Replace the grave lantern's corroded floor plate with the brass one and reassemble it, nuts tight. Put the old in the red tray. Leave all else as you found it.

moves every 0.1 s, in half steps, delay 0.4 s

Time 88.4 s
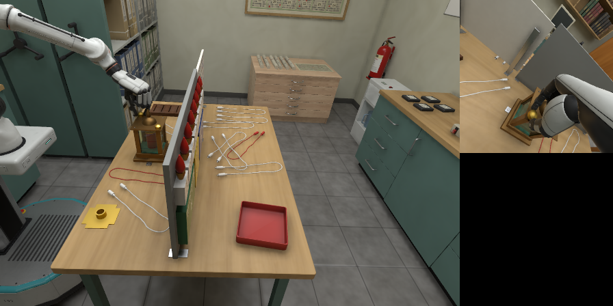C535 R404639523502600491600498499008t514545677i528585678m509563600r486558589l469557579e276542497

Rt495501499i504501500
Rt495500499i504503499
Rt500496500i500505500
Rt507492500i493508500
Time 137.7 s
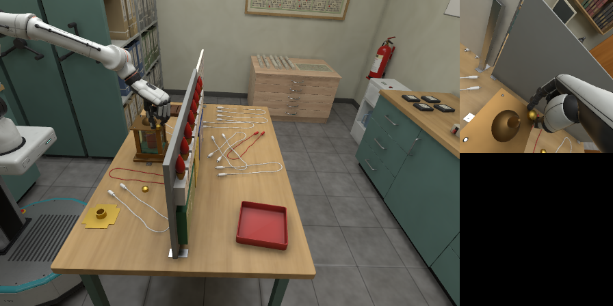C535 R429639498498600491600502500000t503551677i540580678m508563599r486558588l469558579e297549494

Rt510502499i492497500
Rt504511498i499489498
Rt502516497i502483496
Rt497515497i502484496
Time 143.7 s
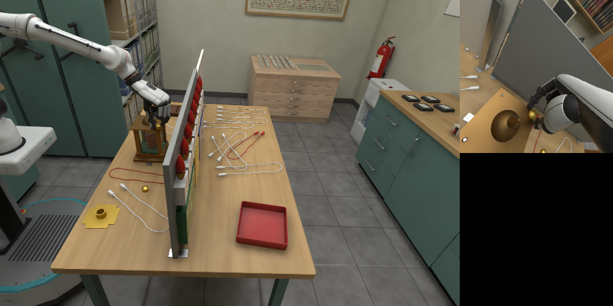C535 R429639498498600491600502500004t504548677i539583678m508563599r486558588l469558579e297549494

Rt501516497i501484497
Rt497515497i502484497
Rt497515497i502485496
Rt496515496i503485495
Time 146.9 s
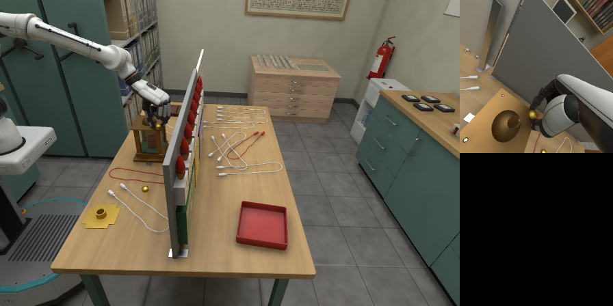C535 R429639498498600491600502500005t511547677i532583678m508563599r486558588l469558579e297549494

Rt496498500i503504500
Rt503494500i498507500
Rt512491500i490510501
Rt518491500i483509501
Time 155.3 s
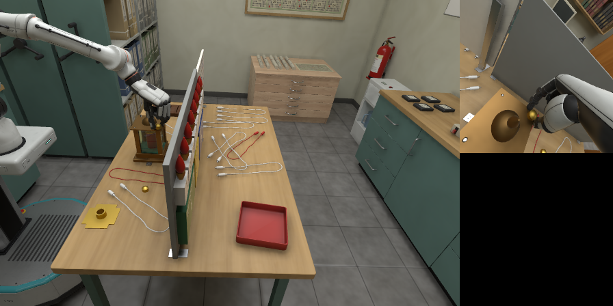C535 R429639498498600491600502500000t503550677i540579678m508563599r486558588l469558579e297549494

Rt502500500i496502500m500499505r500500503l500499502
Rt504500500i496502500m500499507r500498505l501498504
Rt508504500i491504500r500499505l501497505
Rt504506500i496498500
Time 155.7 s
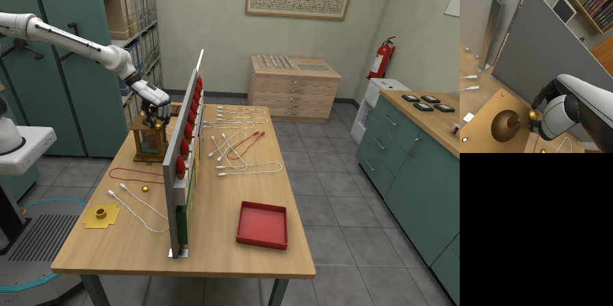C535 R429639498498600491600502500015t518540677i526591678m508563599r486558588l469558579e297549494

Rt501502500i498496500
Rt501500500i500495500
Ri500494500
Ri500494500
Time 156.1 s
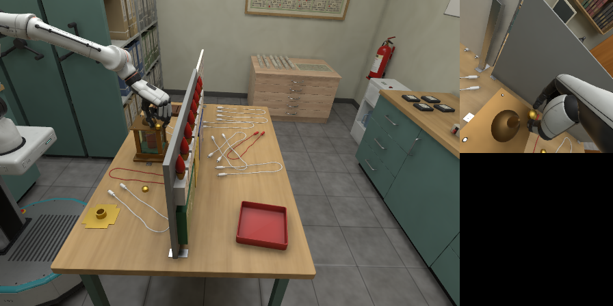C535 R429639498498600491600502500014t520542677i523593678m508562605r486557593l470556584e297549494

Rt501503499i500499499
Rt501507498i500496498m500500499r500500499l500500499
Rt501511497i501493497m500499495r500500496l500501497
Rt501512497i501490497m500499495l501501496
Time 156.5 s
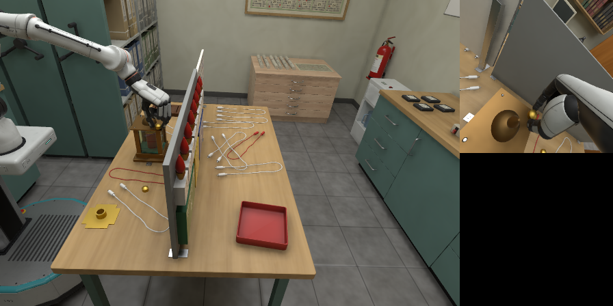C535 R429639498498600491600502500012t520542677i522587679m509562605r486557594l470555585e297549494

Rm500500495r500500496l501501496
Rm500500495r500500496l501501496
Rr499500496
Rm500500496r499501496l500501497
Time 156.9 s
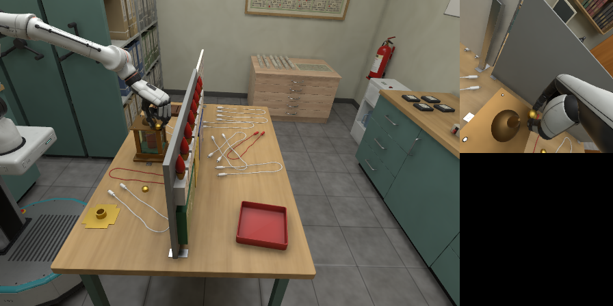C535 R429639498498600491600502500010t521544676i522587678m509562603r486557591l470556583e297549494

Rm500500496r500501496l500501497
hold
Rm500500496r500501496l500501497
Rm500500496l500501497
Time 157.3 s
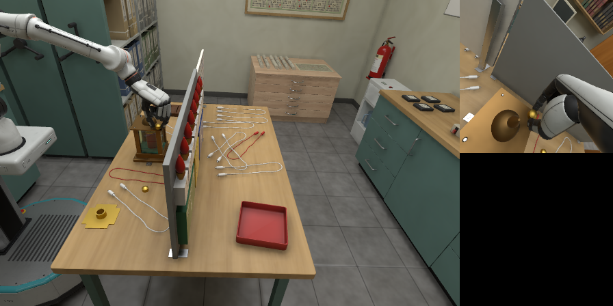C535 R429639498498600491600502500009t521544676i522586678m509562598r486557586l470557578e297549494

hold
Rm500501497r499502498l500501498
hold
hold
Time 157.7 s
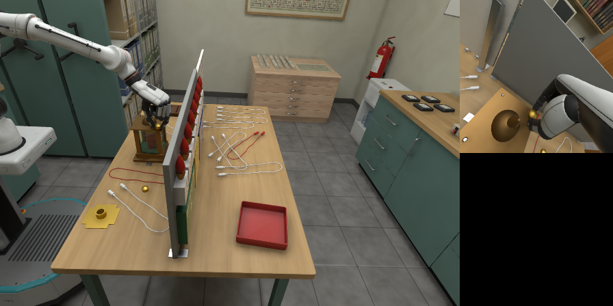C535 R429639498498600491600502500010t521544676i522586678m509563593r486558582l469558574e297549494

Rt501508498i501492498m500499502r500499501l500499501
Rt500498500i500502500m500499503r500499503l501499503
Rt500495500i500505500m500499504r500499504
Rm500500504r500499504l501499503
Rm500500504r500499503
Rm500500503r500499503l500500502
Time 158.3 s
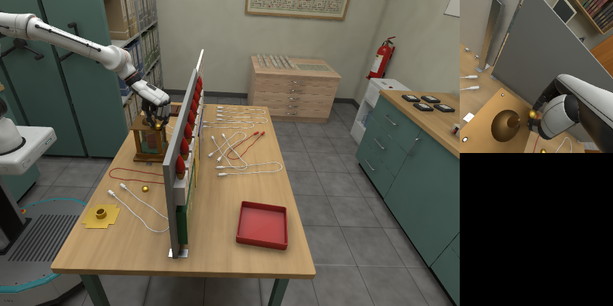C535 R429639498498600491600502500010t521543676i522587678m509563590r486559580l468559573e297549494

Rm500500503
Rt500504499i500496499r500500502l501500502
Rt501510498i501490498
Rt501515498i501485498m500500501r500500501
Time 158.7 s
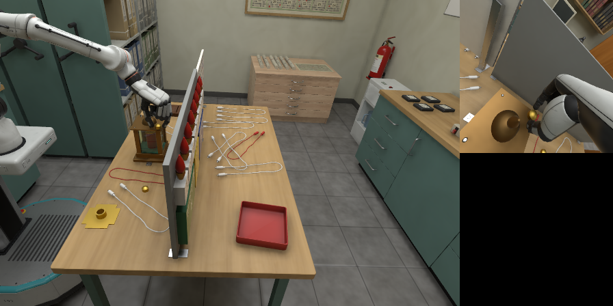C535 R429639498498600491600502500017t520539676i522592678m509562595r486558585l469558576e297549494

Rt499513498i502487498m499500502r500500501l500500501
Rt498512498
Rt497512497i504488496
Rt496513497i505487496
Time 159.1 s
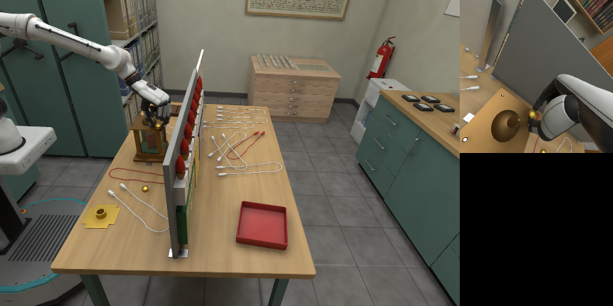C535 R429639498498600491600502500010t521543676i522587677m509562597r486557587l470558578e297549494

Rt496514497i506487496r500500501
Rt496515497i505486496
Rt497516498i504486496
Rt498516498i502485496l501500501
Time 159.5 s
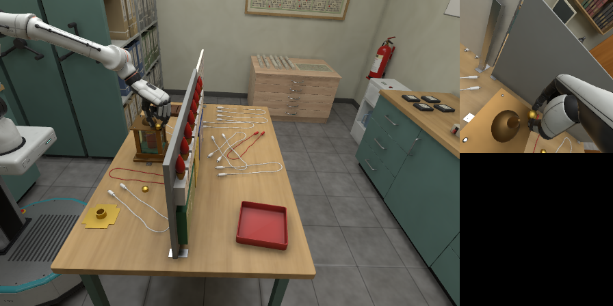C535 R429639498498600491600502500009t518544676i525586678m508562599r486557588l469558579e297549494

Rt500516498i501486496
Rt496504500i503497500
Rt495501500i504500500
Rt495499500i504502500
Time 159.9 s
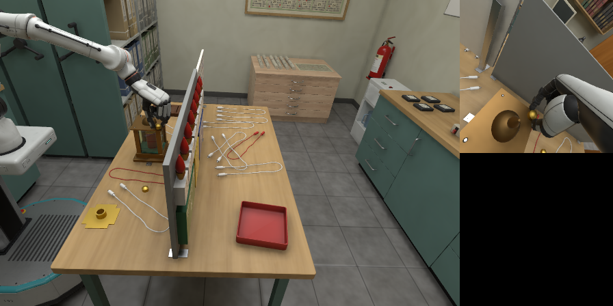C535 R429639498498600491600502500003t509548677i534582678m508562599r486557589l469558579e297549494

Rt500496500i501504500
Rt507492500i494508500
Rt514490500i487510501m500500501
Rt516492500i484508500
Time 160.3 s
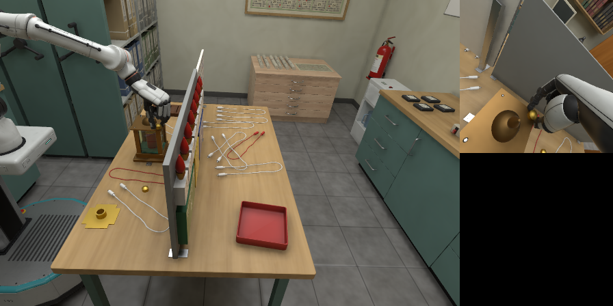C535 R429639498498600491600502500000t502551677i539580678m508562599r486557589l470558580e297549494

Rt512497500i489502500
Rt507505499i495494499
Rt503512498i500488498
Rt502514497i501486497
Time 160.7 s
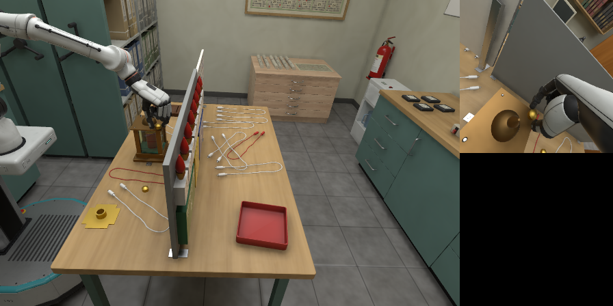C535 R429639498498600491600502500012t511542677i530589678m508562600r486557589l470558580e297549494

Rt499512497i502488497
Rt498512497i503488496
Rt496513497i504488496
Rt496514497i505487496
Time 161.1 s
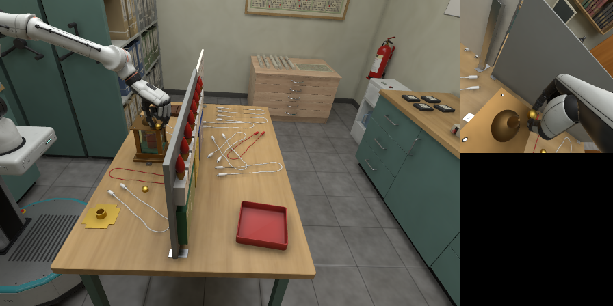C535 R429639498498600491600502500010t520543677i523587678m509562600r486557589l470558580e297549494

Rt496515497i506486496
Rt497516498i505486497
Rt498517498i504485497
Rt499516498i501485496
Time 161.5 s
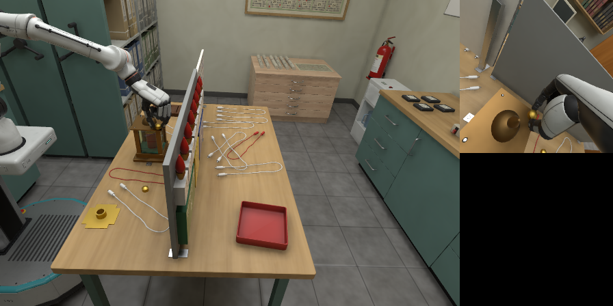C535 R429639498498600491600502500009t516544676i525586678m508562600r486557589l470558580e297549494

Rt501516498
Rt496502500i503499500
Rt495499500i505502500
Rt497497499i503503500
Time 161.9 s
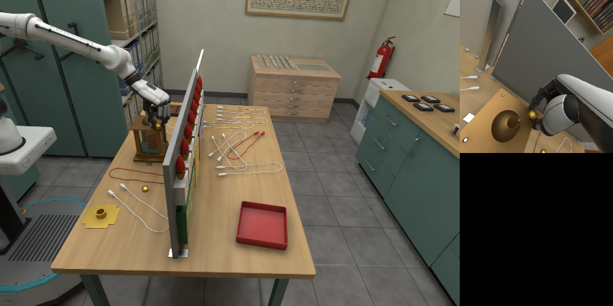C535 R429639498498600491600502500002t508549677i535581678m508562600r486557589l470558580e297549494

Rt503493500i497507500
Rt511491500i489510500
Rt517491500i485509500
Rt515495500i487504500
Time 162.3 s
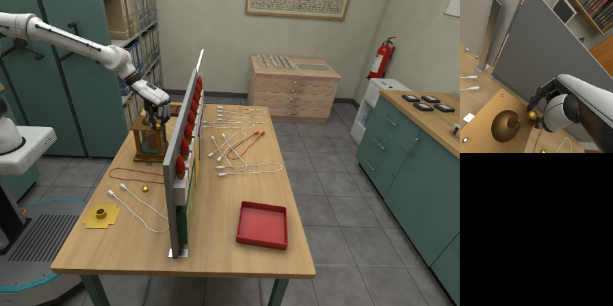C535 R429639498498600491600502500000t502550677i540580678m508562600r486557589l470558580e297549494

Rt509502499i493497499
Rt504510498i498490498
Rt501514497i500486497
Rt498513497i501487497
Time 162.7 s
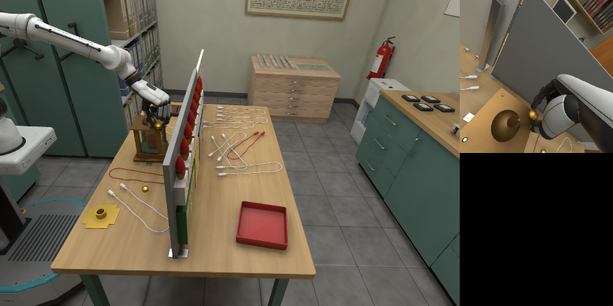C535 R429639498498600491600502500014t515541677i527590678m508562600r486557589l470558580e297549494

Ri503488497
Rt497513498i504488497
Rt496513498i505487497
Rt496515497i505487496
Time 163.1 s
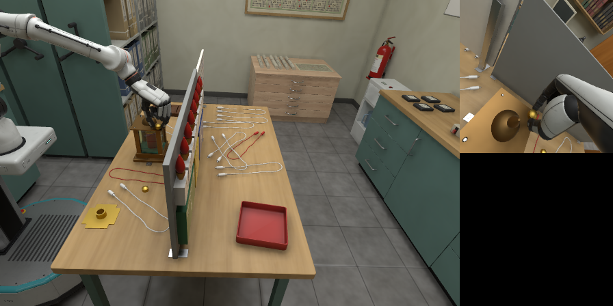C535 R429639498498600491600502500009t520544676i522586677m509562600r486557589l470558580e297549494

Rt496516497i505486496
Rt497517497i504485496
Rt499517498i503485497
Rt501516498i501486497
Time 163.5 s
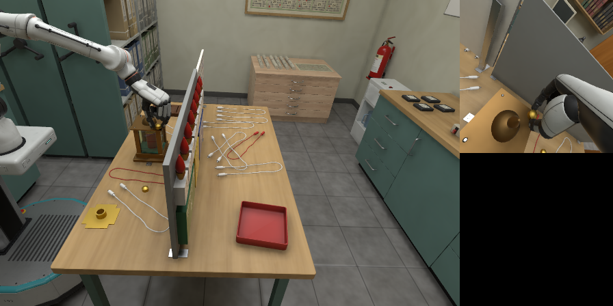C535 R429639498498600491600502500008t515544677i527585678m508562600r486557589l470558580e297549494

Rt496503500i503498500
Rt495500499i504501499
Rt495499499i504503499
Rt500496500i500505500
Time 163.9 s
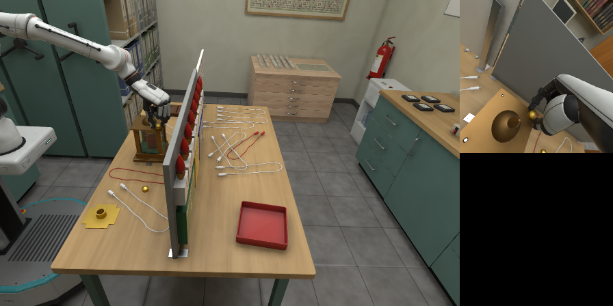C535 R429639498498600491600502500001t507549677i536580678m508562600r486557589l470558580e297549494

Rt508492500i493508500
Rt515491500i486509500
Rt516493500i484507500
Rt511499500i490501500
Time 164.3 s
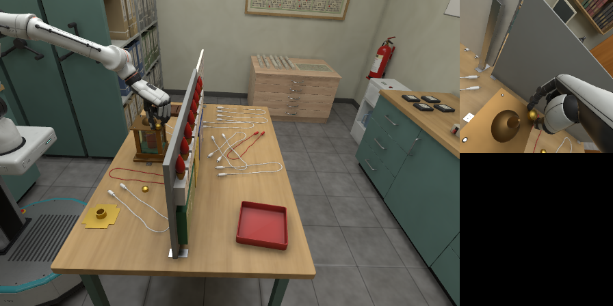C535 R429639498498600491600502500001t501549676i540581677m508562600r486557589l470558580e297549494

Rt506507499i496493499
Rt502513498i500486498
Rt499513497i501486497
Rt498512497i502488497
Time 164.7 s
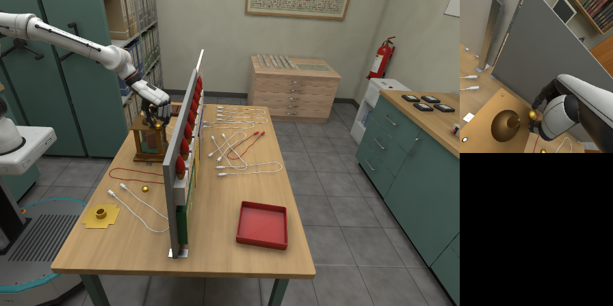C535 R429639498498600491600502500015t518540677i524591678m508562600r486557589l470558580e297549494

Rt498512497i504488496
Rt497513497i505488496
Rt496514497i505487496
Rt496515498i505487497
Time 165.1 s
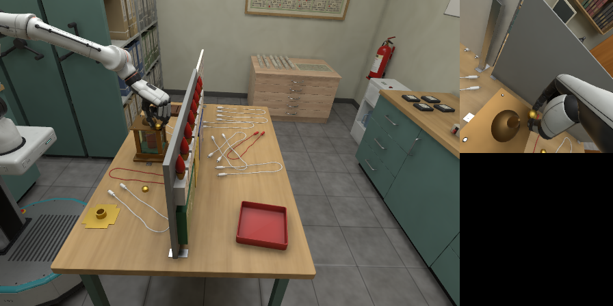C535 R429639498498600491600502500009t520544677i522586678m509562600r486557589l470558580e297549494

Rt497516498i505486497
Rt498517498i503485497
Ri501485496
Rt496504499i503497499
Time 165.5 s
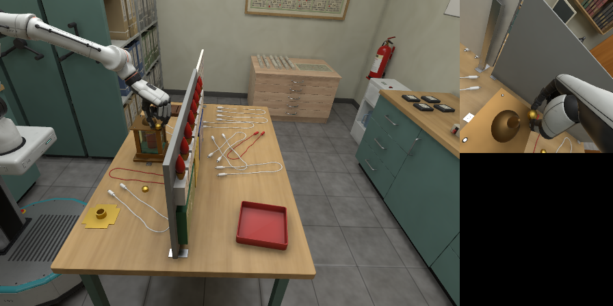C535 R429639498498600491600502500007t514545676i528585678m508562600r486557589l470558580e297549494

Rt496502499i504500499
Rt495500500i505502500
Rt498498500i502503500
Rt504493500i495507500
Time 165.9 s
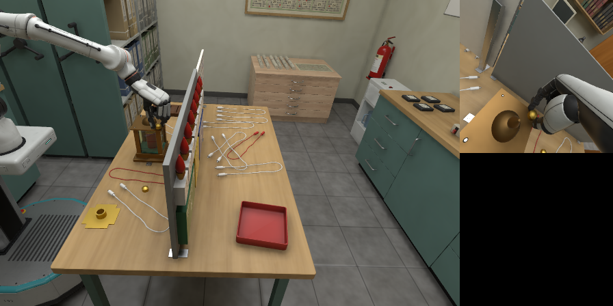C535 R429639498498600491600502500000t506550677i537580678m508562600r486557589l470558580e297549494

Rt513491500i488510500
Rt517491500i484508500
Rt514496500i488503500
Rt507503499i493495499
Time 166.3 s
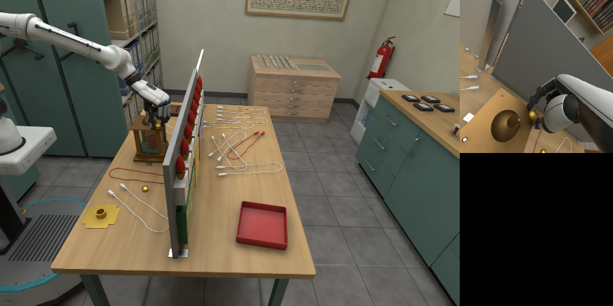C535 R429639498498600491600502500002t501549677i540582678m508562600r486557589l470558580e297549494

Rt503511498i499489498
Rt502514497i501486497
Rt499513497i502488497
Rt498512497i503488497
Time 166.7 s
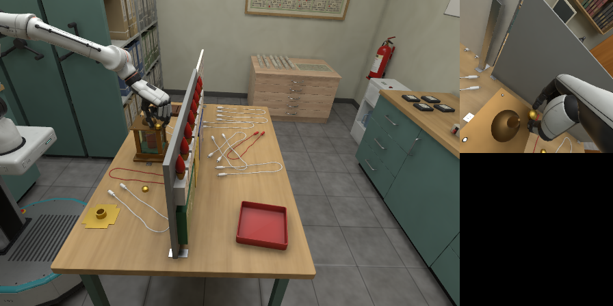C535 R429639498498600491600502500015t520540677i524590678m508562600r486557589l470558580e297549494

Rt496513497i504488497
Rt496514498i505487497
Rt496515498i505487497
Rt497516497i505486496
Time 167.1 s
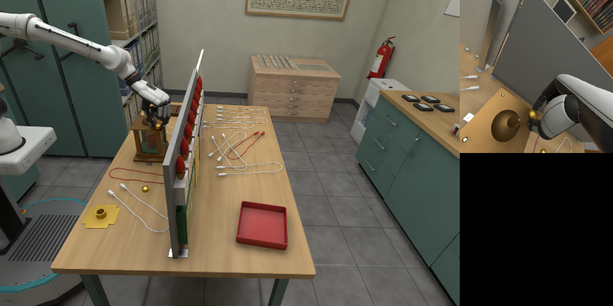C535 R429639498498600491600502500009t520544676i523586677m509562600r486557589l470558580e297549494

Rt498517497i504485496
Rt499517497i502485496
Rt501516498
Rt496503500i503499500
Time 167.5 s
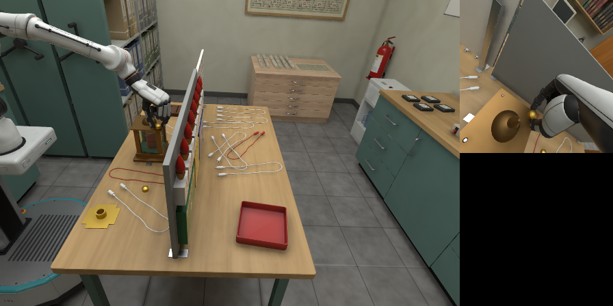C535 R429639498498600491600502500006t512545677i530584678m508562600r486557589l470558580e297549494

Rt495500500i504502500
Rt496499499i504503500
Rt501495500i498506500
Rt509491500i491509500
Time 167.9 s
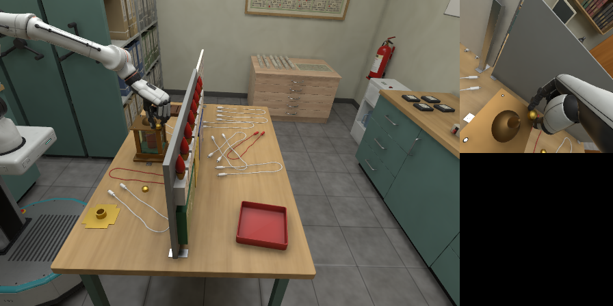C535 R429639498498600491600502500000t505550677i537579678m508562600r486557589l470558580e297549494

Rt516490500i485509500
Rt516493500i486506500
Rt510500499i491499499
Rt504509499i497491499
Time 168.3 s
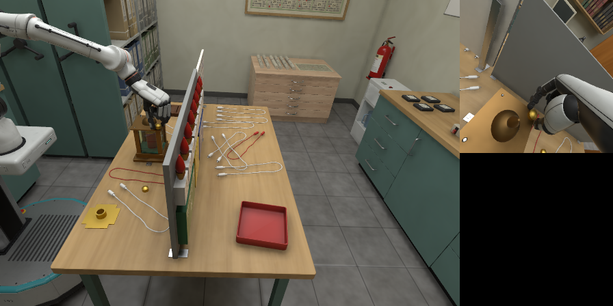C535 R429639498498600491600502500004t503547677i538584678m508562600r486557589l470558580e297549494

Rt502514498i500486498
Rt499513498i502487498
Rt498512497
Rt498512497i504488496
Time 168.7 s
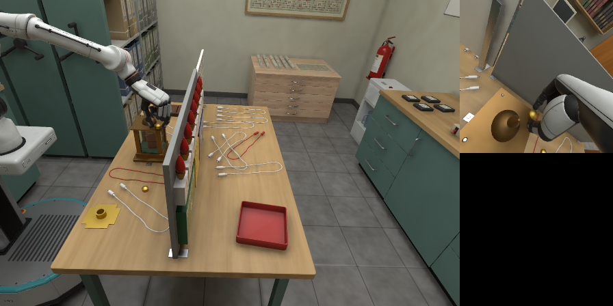C535 R429639498498600491600502500014t520541676i523590677m508562600r486557589l470558580e297549494

Rt497513497i505487496
Rt496514497i505487496
Rt496516497i505486496
Rt497517497i504485496
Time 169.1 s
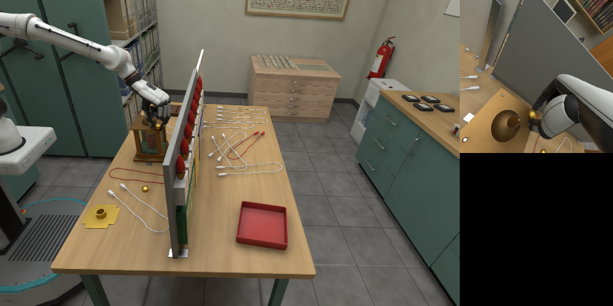C535 R429639498498600491600502500009t519544677i523586678m509562600r486557589l470558580e297549494

Rt498517498i503485497
Rt500516498i501485496
Rt496504500i503497500
Rt495501500i504500500
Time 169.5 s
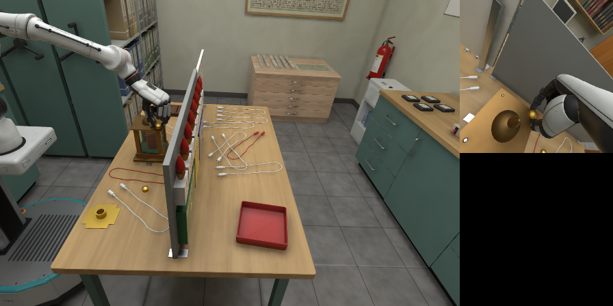C535 R429639498498600491600502500006t511546677i531584678m508562600r486557589l470558580e297549494

Rt495499500i504502500
Rt499497499i501504499
Rt507492500i494508500
Rt514490500i487510500
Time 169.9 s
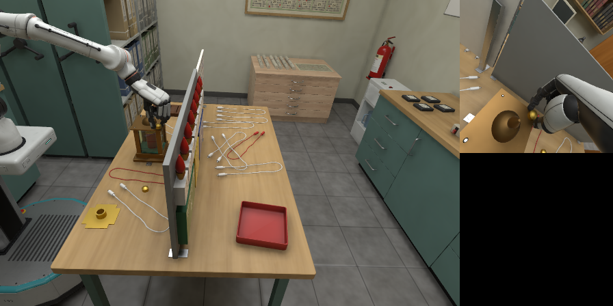C535 R429639498498600491600502500000t504550677i538579678m508562600r486557589l470558580e297549494

Rt517492500i484508500
Rt512498499i489502499
Rt507506499i495494499
Rt503512498i500488498
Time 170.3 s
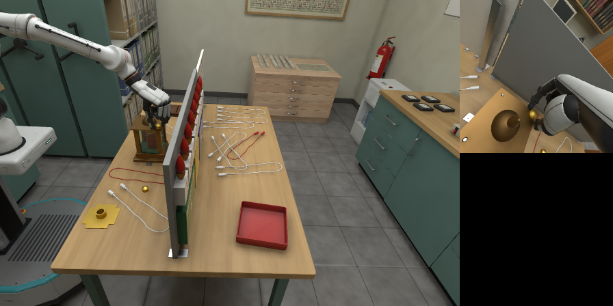C535 R429639498498600491600502500007t505545677i536585678m508562600r486557589l470558580e297549494

Rt502514498i501486498
Rt499512497
Rt498512497i503488497
Rt496513497i504488496
